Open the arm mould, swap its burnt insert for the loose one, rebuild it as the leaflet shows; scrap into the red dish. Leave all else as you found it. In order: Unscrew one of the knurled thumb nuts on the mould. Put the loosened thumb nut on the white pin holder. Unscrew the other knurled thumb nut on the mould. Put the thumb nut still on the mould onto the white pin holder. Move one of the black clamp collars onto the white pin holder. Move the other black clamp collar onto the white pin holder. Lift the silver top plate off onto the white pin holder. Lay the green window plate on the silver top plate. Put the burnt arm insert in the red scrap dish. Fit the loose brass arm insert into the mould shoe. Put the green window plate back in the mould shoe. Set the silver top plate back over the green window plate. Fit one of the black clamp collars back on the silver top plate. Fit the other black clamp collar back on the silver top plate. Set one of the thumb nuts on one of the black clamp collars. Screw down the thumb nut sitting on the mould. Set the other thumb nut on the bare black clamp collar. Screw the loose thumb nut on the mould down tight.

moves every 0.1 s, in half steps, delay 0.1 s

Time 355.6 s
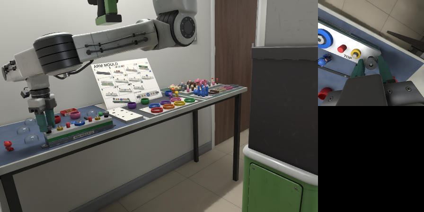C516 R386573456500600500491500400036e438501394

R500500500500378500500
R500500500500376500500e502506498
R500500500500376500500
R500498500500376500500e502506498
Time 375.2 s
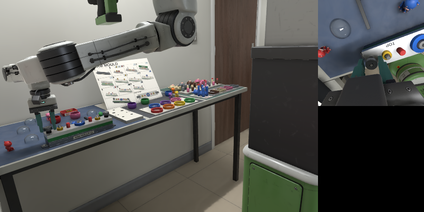C516 R386574456500600500567500574036e440506393

R500500500500380498500
R500500500500380500500e502514502
R500498500500380500500
R502498500500380500500
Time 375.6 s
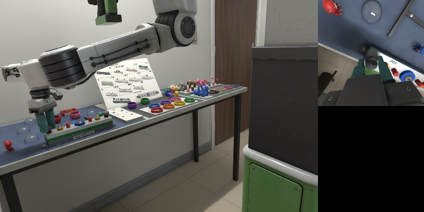C516 R386574456500600500486500599036e440509394

R500500500500388500464e504514501
R500500500500428500500
R500500500500472500500
hold
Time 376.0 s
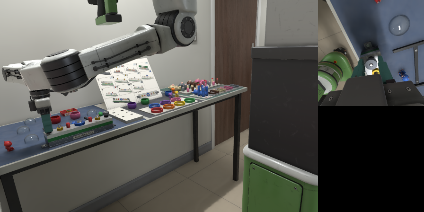C516 R386574456500600500446500584030e441511394

hold
hold
R500498500500508500500
R500500500500546500500
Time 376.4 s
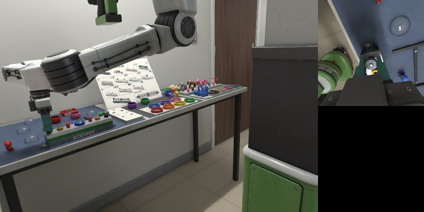C516 R386574456500600500448500585029e441511394

R500500500500586500500e496486499
R500500500500608500500
R500500500500612500500
R500500500500614500500e496484499
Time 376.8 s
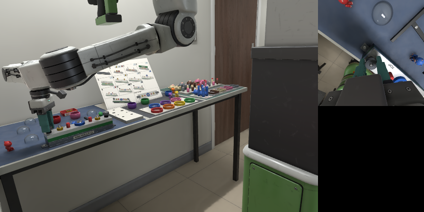C516 R386574456500600500526500597029e440509394

R500500500500614500500
R500500500500612500500
R500500500500612500500e498484498
R500500500500614500500
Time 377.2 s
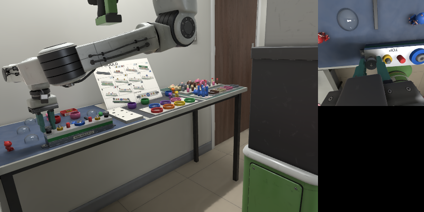C516 R386574456500600500583500556029e439506394

R500500500500614500500
R500500500500612500500e498490500
R500500500500612500500
R500500500500614500500e498488500
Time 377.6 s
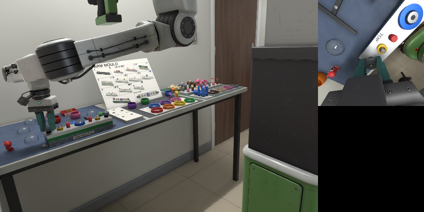C516 R386574456500600500597500478029e439504394

R500500500500614500500
R500500500500614500500
R500500500500614500500e498488500
R500500500500612500500
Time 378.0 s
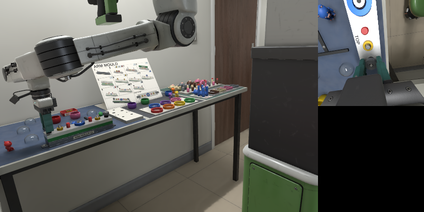C516 R386574456500600500549500413029e438502394

R500500500500604500500
R500500500500568500500
R500500500500528500500
hold
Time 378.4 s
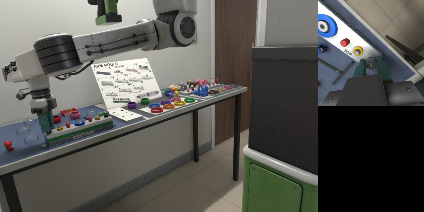C516 R386574456500600500502500400029e438501394

hold
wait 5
R502500500500520500500
R502500500500536500500e500492498
R500500500500530500500
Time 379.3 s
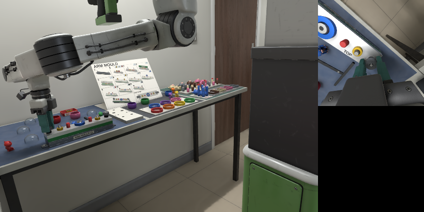C516 R386574456500600500490500400029e438501394

hold
hold
hold
R500500500500520500500
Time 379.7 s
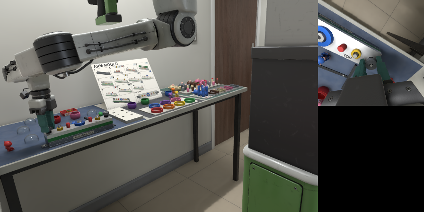C516 R386574456500600500485500401029e438500394

R500500500500536500500
R500500500500528500500
hold
R500500500500502500500
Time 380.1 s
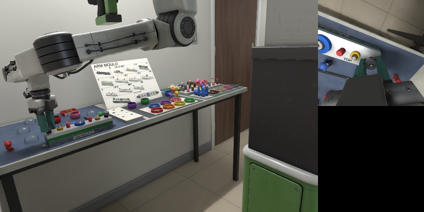C516 R386574456500600500468500405028e438500394

hold
hold
R500500500500500500510
R500500500500500500508
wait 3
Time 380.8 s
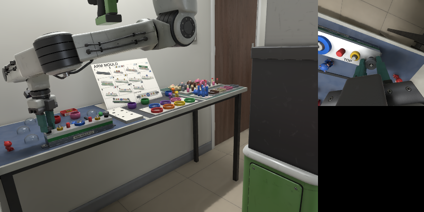C516 R386574456500600500468500405035e438501394

hold
R502500500500476500500
R502500500500434500500e500500500
R500500500500404500500
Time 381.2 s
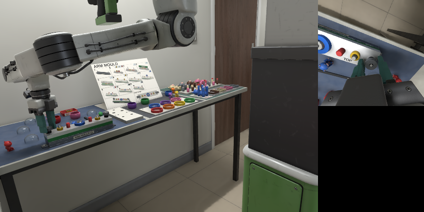C516 R386575456500600500488500401036e438501394

R500498500500394500500
R500500500500392500500e502506498
R500500500500392500500
R500498500500392500500
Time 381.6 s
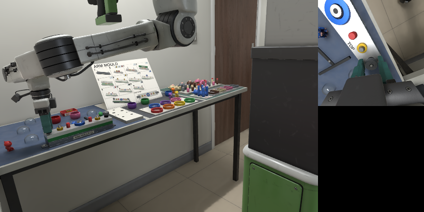C516 R386575456500600500561500421036e439502394

R500498500500392500500e502506498
R500500500500416500464
R500500500500458500500
R502500500500488500500
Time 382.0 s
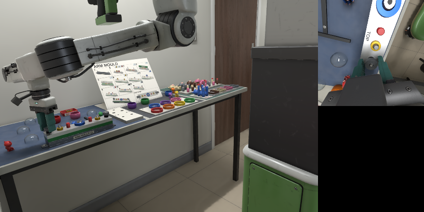C516 R386575456500600500594500466036e439504394

hold
hold
hold
hold
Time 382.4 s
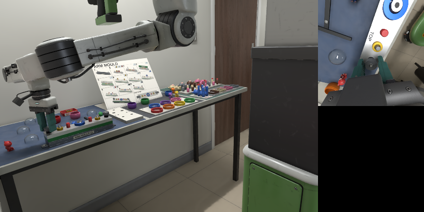C516 R386575456500600500595500468036e439504394

hold
hold
hold
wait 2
R500498500500518500500
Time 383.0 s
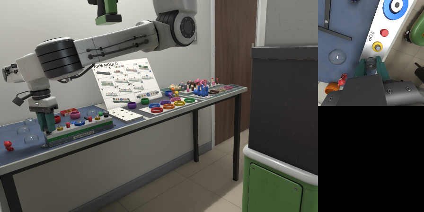C516 R386575456500600500595500468028e439504394

R500498500500534500500
R500498500500528500500
hold
hold
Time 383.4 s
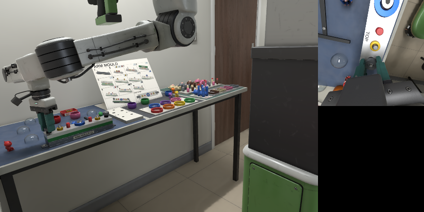C516 R386575456500600500589500454027e439504394

hold
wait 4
R500496500500502500513
hold
hold
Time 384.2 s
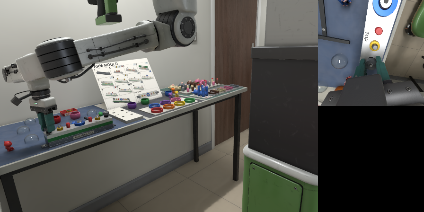C516 R386574456500600500588500453031e439504394

hold
R500500500500502500500
hold
R500494500
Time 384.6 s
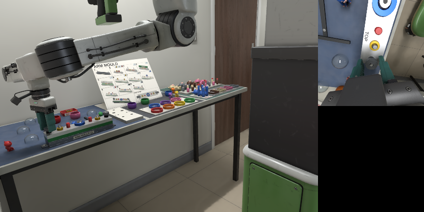C516 R386574456500600500588500452040e439503394

R502480500
R506458499e499472494
R513432496e502456486
R530422491500500500540
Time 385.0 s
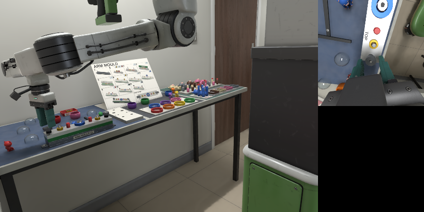C516 R387566456500600500588500452040e439498392

R554426483500500500540
R571436480500500500540
R575444481500500500540
R564456483500500498540
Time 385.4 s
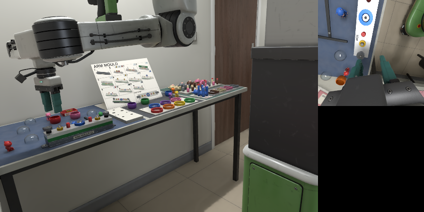C516 R402551452499600500588501452059e446491383

R545470488500500498540e521478475
R526484492
R513494498
hold
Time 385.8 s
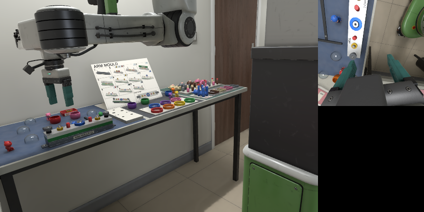C516 R407548450500600500588500452090e449488379

hold
hold
hold
hold
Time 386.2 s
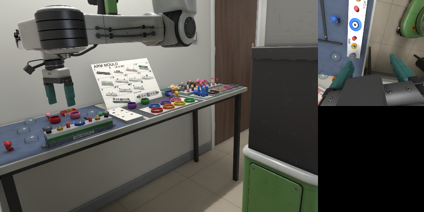C516 R407548450500600500588500452094e449488379

hold
hold
hold
hold
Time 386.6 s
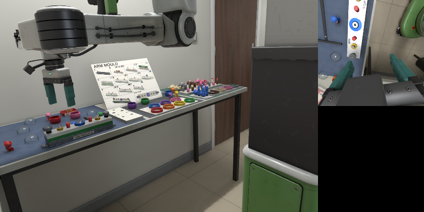C516 R407548450500600500588500452094e449488379

done
